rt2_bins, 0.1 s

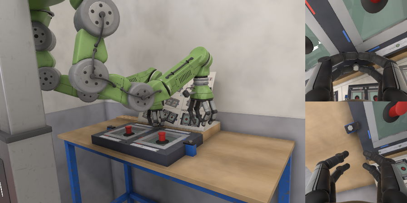R 455 -336 121, 0 0 -100, 31 95 0, 34, tips 18 -25 147, 18 25 146, -18 25 147, -18 -25 146. L 473 -70 55, 0 1 -100, 50 87 1, 0, tips 19 10 128, 18 -5 127, -18 -13 130, -18 13 130. Base. Camera -316 -739 351, 75 64 -16, 64 -76 -7

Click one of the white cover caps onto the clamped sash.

0 128 128 128 128 128 128 187 128 128 128 128 128 128 128 128 128 128 128 128 128 128 127 127 128 128 255 128 128 128 128 128 128 128 128 128 128 128 128 128 128 128
